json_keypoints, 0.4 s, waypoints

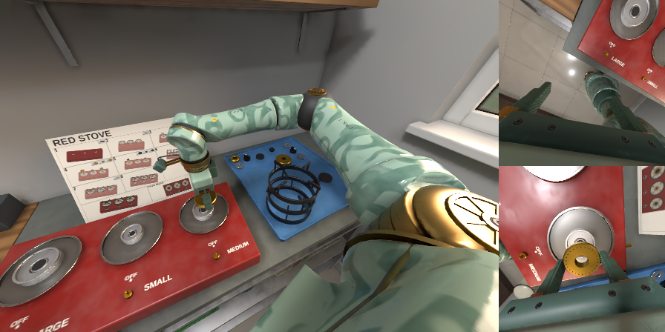R 458 -166 144, 0 0 -100, 96 -29 0, 65. L 358 354 294, 0 0 -100, 0 -100 0, 110. Base. Head -41 40. Camera 128 -55 531, 58 -50 -64, -65 -76 0
{"right": {"points": [457.8, -165.1, 263.8, 417.0, -153.2, 143.8, 498.2, -177.9, 143.8]}, "left": {"points": [357.6, 354.0, 414.4, 357.6, 288.9, 294.4, 357.4, 418.9, 294.4]}, "base": [0.0, 0.0, 0.000], "head": [-0.709, 0.697]}

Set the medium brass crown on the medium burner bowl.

{"right": {"points": [460.7, -152.2, 237.2, 425.3, -140.9, 117.1, 497.0, -162.7, 117.3]}, "left": {"points": [357.2, 353.8, 414.6, 357.3, 288.7, 294.6, 357.2, 418.7, 294.5]}, "base": [0.0, -0.1, 0.000]}
